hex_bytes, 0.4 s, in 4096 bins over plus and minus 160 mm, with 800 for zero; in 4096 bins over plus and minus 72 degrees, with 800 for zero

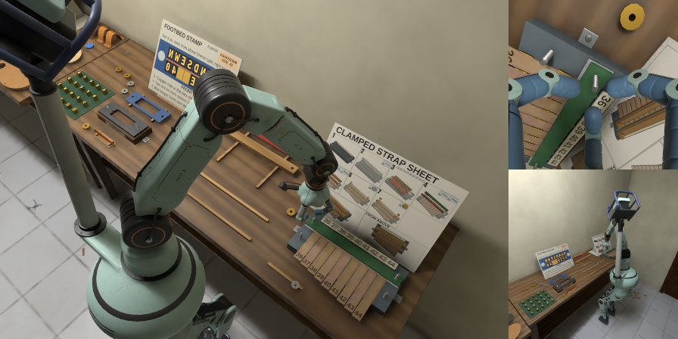R 173 1037 638, 0 100 -3, 64 2 77, 28, tips 0 -22 133, 19 11 133, -19 11 133. Base. Camera 1954, 0 79 61, 100 0 0

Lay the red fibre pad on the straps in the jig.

CD59FF7E97F77FC800CDA800800800800800800800800800800800800
